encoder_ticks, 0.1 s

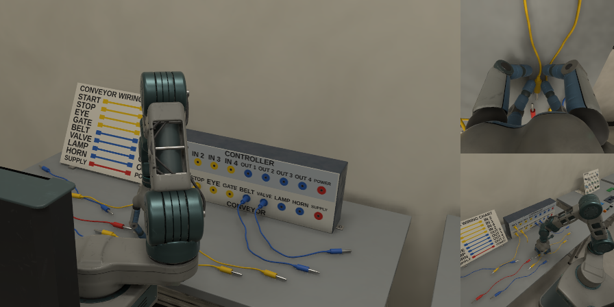R joints 68 -104 28 116 -1 37 -96, 407 56 821, -1 1 -100, -67 74 1, 31, tips 0 -26 157, 27 0 158, 0 23 159, -18 0 158. Torso joints 564. Base. Camera -749 -604 1625, 86 33 -38, 37 -93 5
2821,866,2365,3363,2041,2465,960,31,0,-26,157,27,0,158,0,23,159,-18,0,158,564,0,0,2048

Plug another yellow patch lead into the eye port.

2821,865,2369,3364,2047,2459,960,15,0,-26,157,27,0,158,0,13,156,-13,0,157,564,0,0,2048
